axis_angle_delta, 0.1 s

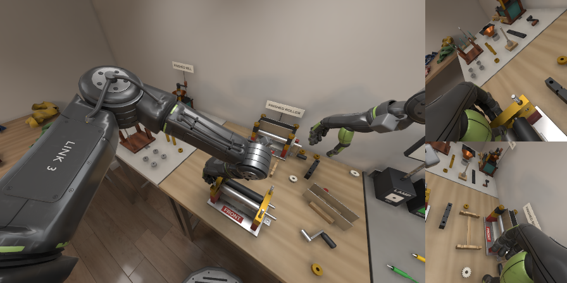R 455 -308 233, 0 0 -100, 87 50 0, 39, tips 15 20 125, 21 74 125, 4 74 125, -13 75 122, -28 77 109. L 400 0 114, 3 -2 -100, -63 -78 -1, 13, tips 15 -32 124, 21 -61 125, 5 -60 125, -13 -57 122, -28 -57 109. Base. Camera 106 3 551, 74 6 -67, 8 -100 0

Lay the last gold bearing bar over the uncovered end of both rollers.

right position: 0.0 0.0 0.0; gripper: 3.9; thumb: 0.0 0.0 0.0; index: 0.0 0.0 0.0; ring: 0.0 0.0 0.0; little: 0.0 0.0 0.1
left position: 0.0 0.0 -0.7; gripper: 0.0; thumb: 0.0 -1.5 -0.5; index: 0.0 0.9 -0.3; middle: 0.0 0.2 -0.1; ring: 0.1 0.3 -0.1; little: 0.0 0.0 0.0
base: 0.0 0.0 0.0
